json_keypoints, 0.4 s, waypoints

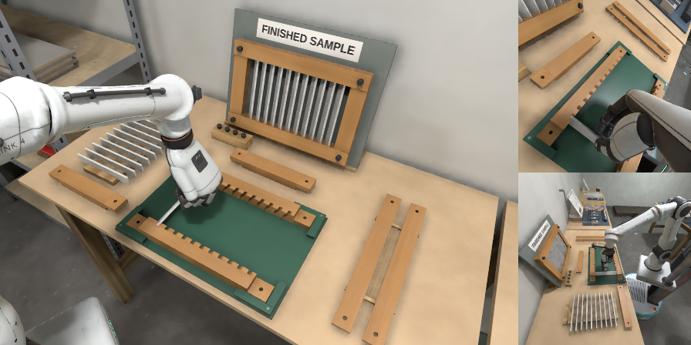R 470 279 64, -24 46 -85, 40 -75 -52, 9, tips 21 51 177, 33 81 178, 9 81 178, -14 57 94, -31 55 85. Base. Camera 283 -320 736, 40 58 -71, 82 -57 0
{"arm": {"points": [499.3, 223.5, 166.5, 464.4, 290.0, 71.8, 475.9, 268.4, 56.8], "thumb": [21.2, 51.3, 176.7], "index": [33.3, 81.0, 178.0], "middle": [9.0, 81.5, 177.9], "ring": [-13.8, 57.0, 93.6], "little": [-30.5, 55.0, 84.9]}, "base": [0.0, 0.0, 0.000]}

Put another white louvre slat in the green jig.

{"arm": {"points": [530.5, 351.6, 183.3, 484.3, 388.8, 78.0, 505.8, 372.9, 67.0], "thumb": [21.1, 50.7, 177.1], "index": [33.4, 81.2, 178.1], "middle": [9.1, 81.5, 178.3], "little": [-30.3, 55.0, 85.0]}, "base": [0.0, 0.1, 0.001]}
